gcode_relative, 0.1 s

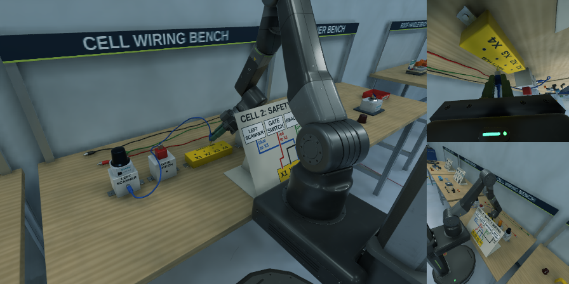R 518 10 92, 37 61 -70, -86 52 0, 13. Base. Camera -154 504 553, 70 -51 -51, -59 -81 2

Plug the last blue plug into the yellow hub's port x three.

G91 G1 X0.0 Y0.0 Z0.0 A0.0 B0.0 C0.0 S0.0
